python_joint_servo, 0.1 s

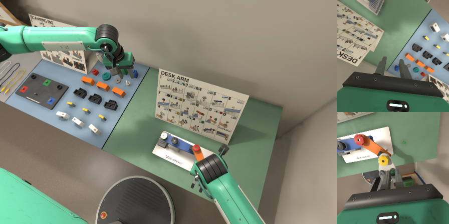R joints 26 71 -56 126 -121 78 54, 383 -351 210, 0 0 -100, -2 -100 0, 13. L joints 84 29 -96 90 -95 81 -96, 624 115 321, 0 0 -100, -39 92 0, 37. Torso joints 869. Base. Camera 290 -330 968, 34 27 -90, 43 -90 -11
right.servo_j([0.461, 1.244, -0.984, 2.201, -2.115, 1.365, 0.934])
right.gripper.move(0.013)
left.servo_j([1.468, 0.509, -1.675, 1.568, -1.662, 1.413, -1.673])
left.gripper.move(0.037)
torso.move(0.869)
base.move(0.000, 0.000, 0.000)

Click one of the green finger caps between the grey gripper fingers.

right.servo_j([0.461, 1.246, -0.983, 2.202, -2.112, 1.365, 0.932])
right.gripper.move(0.028)
